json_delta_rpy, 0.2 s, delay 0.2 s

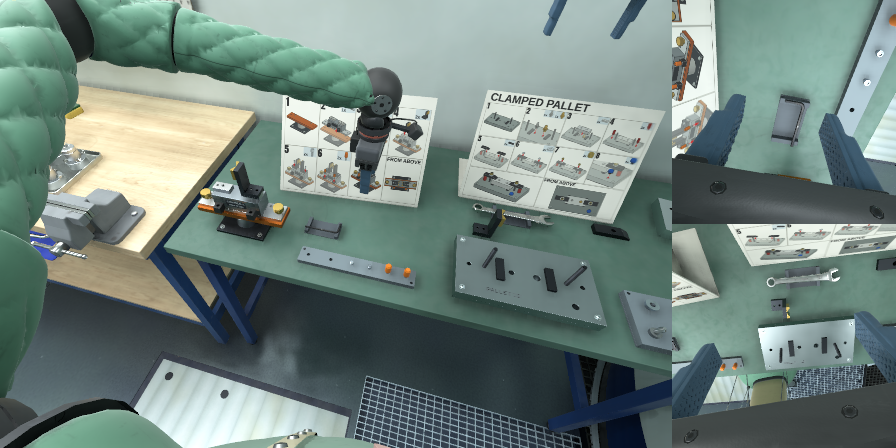R 861 -351 1328, 0 0 -100, 0 -100 0, 110. L 708 18 1045, 0 2 -100, -99 14 1, 62. Base. Head 8 49. Camera 144 9 1544, 64 10 -77, 15 -99 0

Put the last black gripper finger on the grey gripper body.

{"left": {"position": {"x": 4.1, "y": -47.9, "z": -6.5}, "rotation": {"roll": -0.1, "pitch": 0.1, "yaw": -0.2}}}
